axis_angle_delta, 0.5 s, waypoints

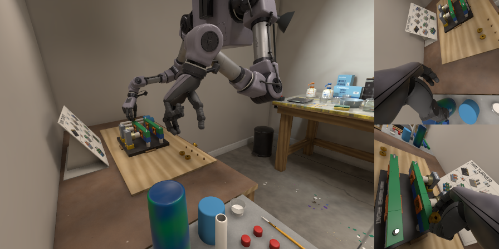R 400 -406 141, -1 -1 -100, 71 70 -1, 20, tips 14 29 124, 22 65 125, 5 63 125, -12 43 56, -28 40 51. L 450 342 298, 4 37 -93, -52 80 30, 65, tips 15 -7 125, 24 -86 125, 5 -87 125, -11 -40 66, -27 -37 60. Base. Camera 697 741 466, -50 -81 -32, -84 54 -5

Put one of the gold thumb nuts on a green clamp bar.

right position: -0.1 0.1 -0.1; rotation: 0.00 -0.01 -1.00 61.2; gripper: 0.5; thumb: 0.3 2.2 -0.7; index: -0.1 -1.3 -0.4; middle: 0.0 -1.0 -0.4; ring: 0.0 -0.1 0.0; little: 0.0 0.0 0.0
left position: 0.0 0.0 0.0; rotation: 0.99 -0.15 -0.01 0.1; gripper: 6.5; thumb: 0.0 0.0 0.0; index: 0.0 0.0 0.0; middle: 0.0 -0.1 0.0; ring: 0.0 0.0 -0.1; little: 0.0 0.0 0.0
base: 0.0 0.0 0.0
